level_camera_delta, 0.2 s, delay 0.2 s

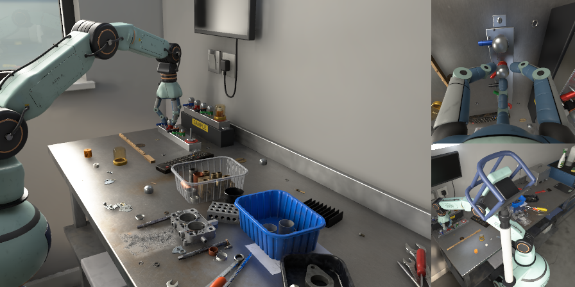R -168 427 1462, 1 100 1, 100 -1 -3, 29, tips 0 -22 146, 20 11 147, -19 11 147. Base. Camera 488, 0 34 94, 100 -1 0

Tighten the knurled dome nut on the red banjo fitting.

R500500500499393500501t500500500i500500500m500499500
